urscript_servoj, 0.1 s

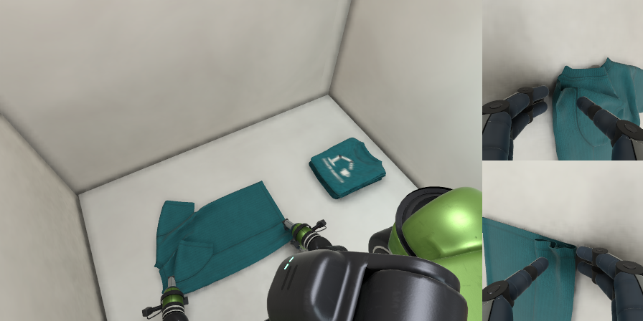R joints 5 -39 125 36 -23 134, 375 -217 35, 47 0 -88, -86 -23 -45, 37, tips 0 -27 145, 12 26 146, -12 27 147. L joints 5 -40 125 38 -23 131, 372 214 35, 47 0 -88, 86 -24 46, 37, tips 0 27 145, 12 -26 146, -12 -27 147. Torso joints 636. Base. Camera 41 99 1107, 53 -23 -82, -44 -90 -4
servoj([0.0898, -0.6858, 2.1820, 0.6218, -0.4012, 2.3420]) # right
rq_move(181) # right
set_thumb([0.000, -0.027, 0.145]) # right
set_index([0.012, 0.026, 0.146]) # right
set_middle([-0.012, 0.027, 0.147]) # right
servoj([0.0908, -0.6935, 2.1821, 0.6659, -0.4018, 2.2902]) # left
rq_move(181) # left
set_thumb([0.000, 0.027, 0.145]) # left
set_index([0.012, -0.026, 0.146]) # left
set_middle([-0.012, -0.027, 0.147]) # left
set_torso([0.636])
set_base([0.000, 0.000, 0.0000])

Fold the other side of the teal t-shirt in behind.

servoj([0.0990, -0.7012, 2.2325, 0.5896, -0.4515, 2.3738]) # right
rq_move(182) # right
set_middle([-0.012, 0.026, 0.147]) # right
servoj([0.0896, -0.7087, 2.2340, 0.5885, -0.4438, 2.3689]) # left
set_middle([-0.012, -0.026, 0.147]) # left
set_base([0.000, 0.000, 0.0002])
